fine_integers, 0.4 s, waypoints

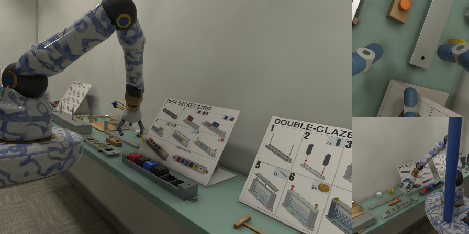R 462 191 100, 18 55 -82, 95 11 28, 70, tips 0 -43 147, 37 22 146, -37 21 147. Base. Camera 91 -790 338, 53 84 -15, 85 -52 10
46196,19092,10038,-17813,-21585,-8290,6952,0,-4310,14679,3681,2170,14643,-3685,2108,14691,0,0,0

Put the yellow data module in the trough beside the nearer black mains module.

53032,26035,10107,-18838,-21207,-8168,6988,0,-4321,14683,3666,2153,14643,-3635,2103,14693,17,23,-1
